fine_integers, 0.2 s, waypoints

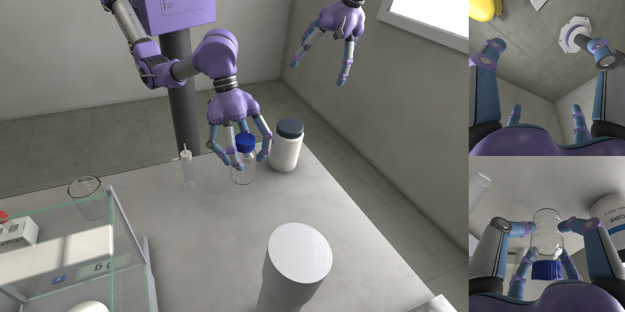R 797 -298 1007, 45 -8 -89, 73 60 32, 66, tips 0 -42 178, 43 0 178, 1 43 179, -43 0 178. L 720 127 1143, -28 8 -96, -31 -95 1, 195, tips 0 110 179, 110 0 179, 0 -110 179, -110 0 179. Camera 1144 -656 1475, -53 50 -68, 67 74 2
79662,-29848,100730,12125,23895,1906,6613,0,-4250,17843,4329,-11,17808,90,4324,17852,-4324,-40,17834,71971,12667,114324,-30340,4849,4517,19540,0,10978,17882,10983,1,17879,-3,-10984,17878,-10985,-1,17878

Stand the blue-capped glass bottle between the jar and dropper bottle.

76373,-28076,99119,12334,23961,1893,5141,0,-1579,16619,829,-94,16108,-207,620,16052,-723,252,16134,72016,12661,114337,-30332,4852,4501,19540,0,10979,17881,10987,1,17877,-3,-10987,17877,-10987,-1,17877
